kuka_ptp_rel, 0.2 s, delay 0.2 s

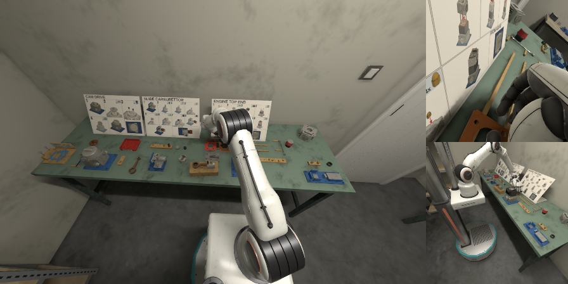R joints -20 57 78 -65 79 109, 690 75 812, 0 -6 -100, 6 -100 6, 14, tips 24 41 155, 25 92 156, 9 62 106, -14 58 94, -31 56 84. Torso joints 571. Base. Head 3 49. Camera 20 161 1634, 65 3 -76, 5 -100 0

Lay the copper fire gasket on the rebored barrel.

GRIP(13.8)
